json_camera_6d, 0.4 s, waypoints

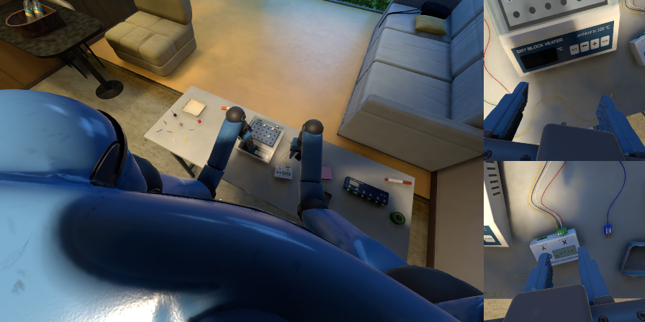R 278 -23 838, -1 47 88, 96 26 -12, 34. L 21 -94 835, 20 37 91, 59 70 -41, 86. Base. Camera 894, 0 -42 -91
{"right": {"position": [0.278, -0.023, 0.838], "rotation": [0.283, -0.843, 0.458, 0.959, 0.256, -0.122], "gripper": 0.034}, "left": {"position": [0.021, -0.094, 0.835], "rotation": [0.785, -0.615, 0.072, 0.585, 0.698, -0.413], "gripper": 0.086}, "base": [0.000, 0.000, 0.000]}

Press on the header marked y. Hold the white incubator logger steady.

{"right": {"position": [0.277, -0.009, 0.878], "rotation": [0.230, -0.838, 0.494, 0.973, 0.211, -0.095], "gripper": 0.034}, "left": {"position": [0.119, -0.028, 0.841], "rotation": [0.913, -0.326, -0.246, 0.180, 0.863, -0.472], "gripper": 0.086}, "base": [0.000, 0.000, 0.000]}
